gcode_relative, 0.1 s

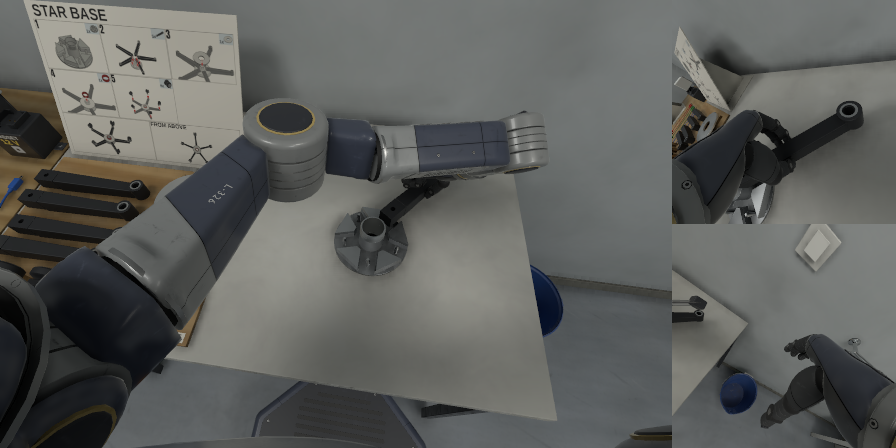R 463 -428 314, 0 0 -100, 100 0 0, 96, tips 15 -12 123, 21 106 124, 4 106 125, -13 107 122, -28 104 102. L 531 -94 52, 0 0 -100, -60 -80 0, 19, tips 15 -31 124, 24 -64 125, 6 -65 124, -10 -43 56, -22 -42 51. Base. Head 9 58. Camera 102 8 572, 52 8 -85, 16 -99 0

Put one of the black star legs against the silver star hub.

T2 G91 G1 X0.0 Y0.5 Z-2.7 A0.0 B0.0 C0.0 S4.6
